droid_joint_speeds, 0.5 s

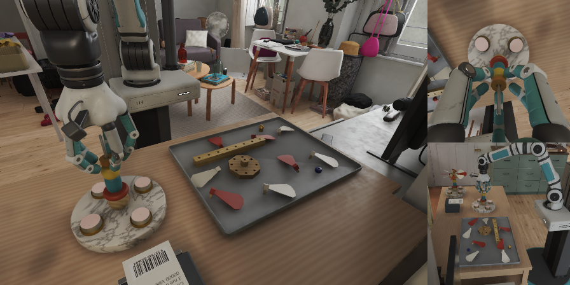R joints 25 22 92 0 66 139, 562 -234 158, -1 0 -100, -96 -27 1, 39, tips 0 -27 146, 26 -8 146, 16 22 146, -16 22 147, -26 -9 147. Torso joints 580. Base. Camera 959 -258 431, -68 47 -56, 55 83 3

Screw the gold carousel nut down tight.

[0.00, -0.01, 0.01, 0.01, 0.00, -1.96, 0.75, 0.000, 0.000, 0.000, 0.000, 0.000, 0.000, 0.002, 0.002, 0.000, 0.000, 0.000, 0.000, 0.000, 0.000, 0.000, 0.000, 0.000, 0.000, 0.000]
